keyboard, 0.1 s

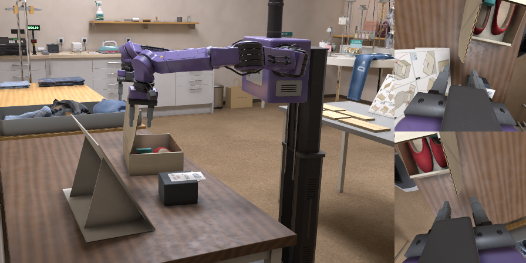R -307 348 2029, -4 98 -19, -97 -9 -24, 50. L -193 351 1556, -13 98 14, 97 9 24, 50. Base. Camera 1379, 0 24 97, 100 -2 0

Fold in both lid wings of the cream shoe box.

R> d3 f5 s10 k1 j3 x20 L> a2 f4 w11 k1 j3 x20
